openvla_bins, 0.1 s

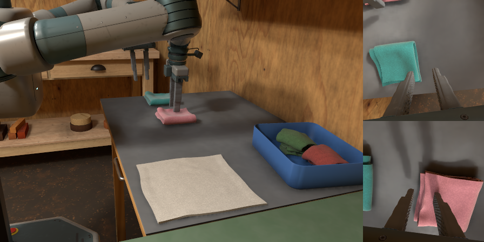R -26 -57 1181, -7 89 44, 31 44 -84, 40. L -167 -182 1292, 4 92 38, -95 16 -29, 37. Base. Camera 1203, 3 -94 -35

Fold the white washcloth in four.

129 126 133 133 128 129 79 128 128 128 128 128 128 74 128 128 128
